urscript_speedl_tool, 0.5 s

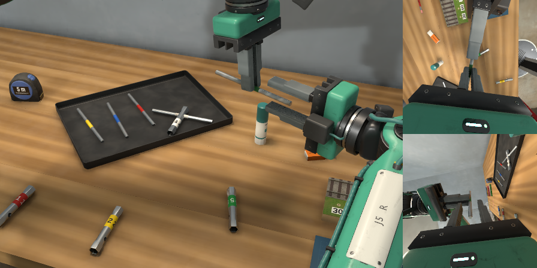R 117 392 619, -76 0 65, 0 100 0, 36. L 79 382 648, 10 99 -9, -66 -1 -75, 7. Camera 624, 0 60 80, 100 0 0

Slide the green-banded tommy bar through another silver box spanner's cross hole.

speedl(in_tool([0.000, 0.000, 0.000, 0.00, 0.00, 0.00]), a=5) # right
rq_move(255) # right
speedl(in_tool([0.000, 0.000, 0.000, 0.00, 0.00, 0.00]), a=5) # left
rq_move(255) # left
